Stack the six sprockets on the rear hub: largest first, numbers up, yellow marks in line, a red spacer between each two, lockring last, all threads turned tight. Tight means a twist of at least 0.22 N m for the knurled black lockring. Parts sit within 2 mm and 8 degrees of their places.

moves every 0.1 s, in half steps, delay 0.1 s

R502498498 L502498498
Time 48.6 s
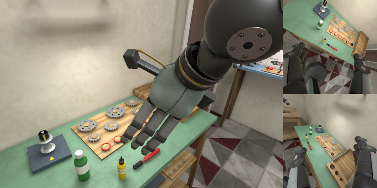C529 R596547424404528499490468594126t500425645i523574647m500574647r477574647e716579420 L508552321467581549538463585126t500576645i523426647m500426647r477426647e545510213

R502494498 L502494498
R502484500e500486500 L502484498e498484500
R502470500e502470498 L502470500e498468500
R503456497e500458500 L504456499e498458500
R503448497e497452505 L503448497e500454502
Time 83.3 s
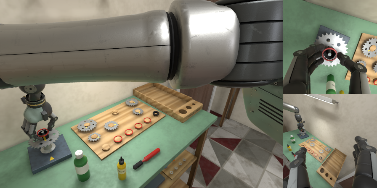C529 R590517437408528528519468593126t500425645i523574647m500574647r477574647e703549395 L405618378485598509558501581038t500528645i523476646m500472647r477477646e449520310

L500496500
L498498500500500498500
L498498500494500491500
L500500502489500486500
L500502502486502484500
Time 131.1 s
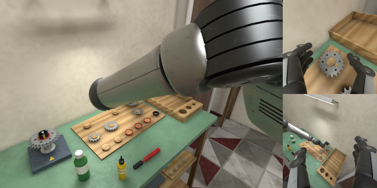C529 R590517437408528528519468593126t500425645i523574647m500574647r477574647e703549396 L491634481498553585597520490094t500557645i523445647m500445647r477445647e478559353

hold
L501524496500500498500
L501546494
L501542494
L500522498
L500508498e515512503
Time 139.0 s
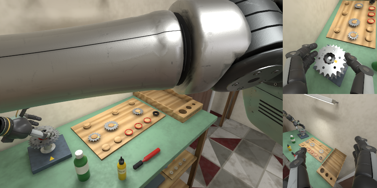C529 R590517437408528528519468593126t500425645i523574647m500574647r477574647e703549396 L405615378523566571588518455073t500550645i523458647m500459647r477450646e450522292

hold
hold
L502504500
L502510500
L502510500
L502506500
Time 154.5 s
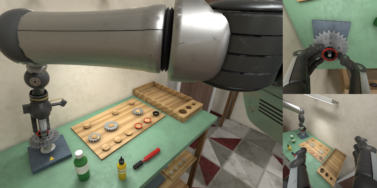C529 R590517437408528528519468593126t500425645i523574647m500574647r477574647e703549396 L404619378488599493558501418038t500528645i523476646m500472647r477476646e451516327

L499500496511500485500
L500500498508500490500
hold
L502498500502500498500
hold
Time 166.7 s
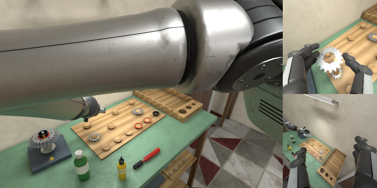C529 R590517437408528528519468593126t500425645i523574647m500574647r477574647e704549395 L443609405480559578597521509063t500544645i523463647m500464647r477457646e450520291

L410482433496538499500
L413488437494538499500
L413496437494538501500
L415504436494538501500
L420514439496538501500
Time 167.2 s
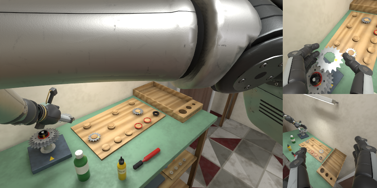C529 R590517437408528528519468593126t500425645i523574647m500574647r477574647e704549395 L419607388508563577594521473063t500544645i523463647m500464647r477457646e451510285

L429524446496538501500
L451530461496530501500
L470528476496522501500
L492516490498512500500
L502506498
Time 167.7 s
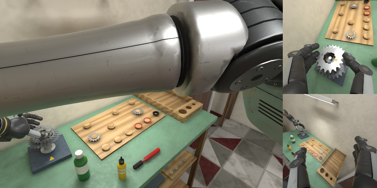C529 R590517437408528529519468593126t500425645i523574647m500574647r477574647e704549395 L405614378527565570584520449063t500544645i523463647m500464647r477457646e450524294

hold
hold
hold
hold
L506502501500502500500
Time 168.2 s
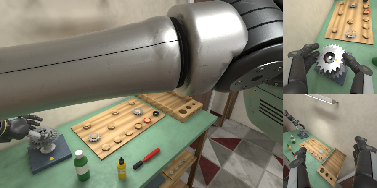C529 R590517437408528528519468593126t500425645i523574647m500574647r477574647e704549395 L405615377529566570583520447063t500544645i523463647m500464647r477457646e450526296

L508506500
L506506501
L503504497
hold
L502498498
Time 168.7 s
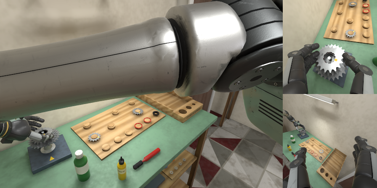C529 R590517437408528528519468593126t500425645i523574647m500574647r477574647e704549395 L405617378529566570582520447063t500544645i523463647m500464647r477457646e450528297

L501496496
L501498496502500500500
L501500496509500496500
L503500495517500492500
L503502495519500492500
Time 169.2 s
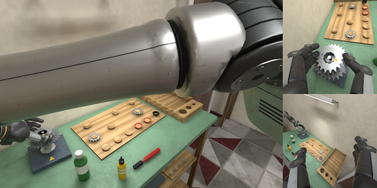C529 R590517437408528528519468593126t500425645i523574647m500574647r477574647e704549395 L405617377530563571583520447063t500544645i523463647m500464647r477457646e450529297

L501502496517500494500
L503500497513500495500
L503500497
L503498497504500499500
hold
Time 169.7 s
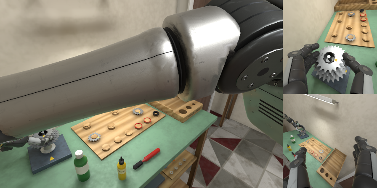C529 R590517437408528528519468593126t500425645i523574647m500574647r477574647e704549395 L405618377534552579584522450063t500544645i523463647m500464647r477457646e452536298

hold
hold
L504500499498500500500
L504502499
L504500499498500502500
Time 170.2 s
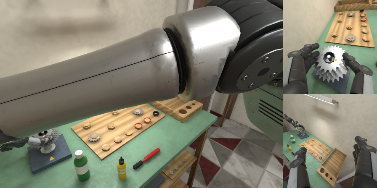C529 R590517437408528528519468593126t500425645i523574647m500574647r477574647e704549395 L405618377534552579584522450063t500544645i523463647m500464647r477457646e452537298

hold
hold
hold
hold
Lt500498500r500504500
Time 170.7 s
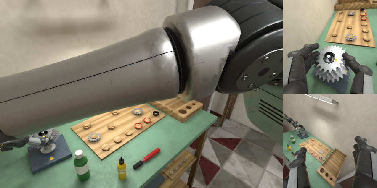C529 R590517437408528528519468593126t500425645i523574647m500574647r477574647e704549395 L405619377533552578583522450063t500544645i523463647m500464647r477457646e452536298

Lt500499500r500500501
Lt500501500i500499500m500499500r500499500
Lt500501500
Lt500502500i500498500m500498500r500499500
Lt500502500i500498500m500498500r500499500
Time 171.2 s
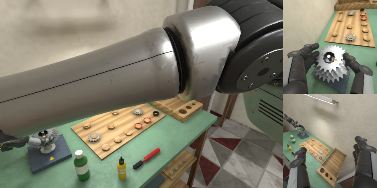C529 R590517437408528528519468593126t500425645i523574647m500574647r477574647e704549395 L405618377533552578583522450064t500545645i523463647m500463647r477455647e452536298

Lt500505500i500494500m500494500r500495500
Li500490500m500490500
Lt500503500r500497500
Lr500500499
Lr500501500
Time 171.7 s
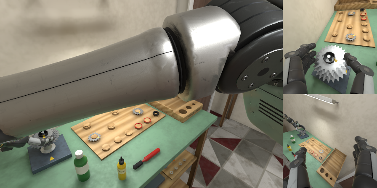C529 R590517437408528528519468593126t500425645i523574647m500574647r477574647e704549395 L405618377533552578583522450077t500549645i523454647m500455647r477451647e452536298

Lr500501500
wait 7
L503476497
L503456497
L503454497
L506464499
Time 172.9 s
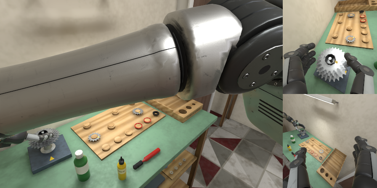C529 R590517437408528528519468593126t500425645i523574647m500574647r477574647e704549395 L405613377533553578583522450079t500549645i523452647m500453647r477452647e451533295

L506478499
hold
hold
hold
hold
